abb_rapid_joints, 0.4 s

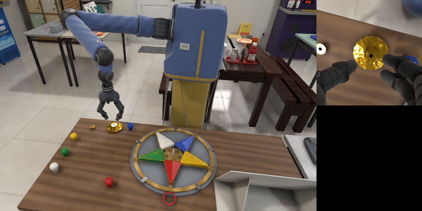R joints 111 61 -118 120 -76 4 41, 630 -391 96, 0 0 -100, -29 96 0, 42, tips 0 -33 177, 15 32 178, -15 31 178. Torso joints 636. Base. Camera 1482 84 830, -80 -19 -57, -24 97 1
MoveAbsJ [111.1,60.5,-118.4,120.1,-76.5,3.6,40.6], vmax, fine, tool0;
g_MoveTo 42.1;
Set_thumb [0.0,-33.2,176.9];
Set_index [15.2,31.7,178.0];
Set_middle [-15.2,31.2,177.9];
Set_torso [636.4];
Set_base [0.0,0.0,0.0];

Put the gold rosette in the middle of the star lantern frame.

MoveAbsJ [106.9,60.1,-118.9,119.4,-73.7,-0.3,40.4], vmax, fine, tool0;
g_MoveTo 42.3;
Set_thumb [0.0,-33.1,177.0];
Set_index [15.2,32.3,178.2];
Set_middle [-15.2,31.1,178.0];
